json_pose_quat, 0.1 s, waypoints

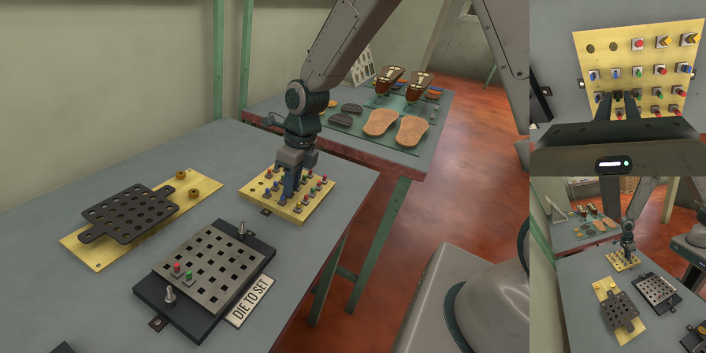R 485 -152 41, 0 1 -100, 10 -100 -1, 22. Base. Camera 208 360 448, 48 -69 -55, -78 -62 9
{"arm": {"position": [0.485, -0.152, 0.041], "rotation": [0.003, -0.999, -0.048, 0.001], "gripper": 0.022}, "base": [0.000, 0.000, 0.000]}

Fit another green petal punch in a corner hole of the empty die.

{"arm": {"gripper": 0.000}, "base": [0.000, 0.000, 0.001]}
